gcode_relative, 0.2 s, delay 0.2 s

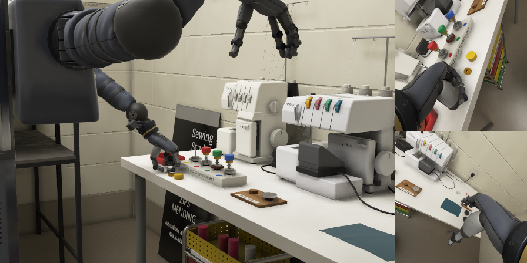R 380 -362 1138, 0 0 -100, 100 0 0, 96, tips 15 -12 123, 21 106 124, 4 106 125, -13 107 122, -28 104 102. L 448 320 740, 0 0 -100, -79 62 0, 2, tips 18 -33 106, 18 -57 108, 7 -43 69, -10 -40 61, -21 -40 55. Base. Camera -169 -1252 1134, 42 90 -15, 91 -42 1

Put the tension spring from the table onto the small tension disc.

T2 G91 G1 X0.0 Y0.1 Z10.9 A0.0 B0.0 C0.0 S0.0
T2 M100 (middle) 0.0 0.0 -1.9
T2 M100 (little) -0.4 -1.1 -1.3
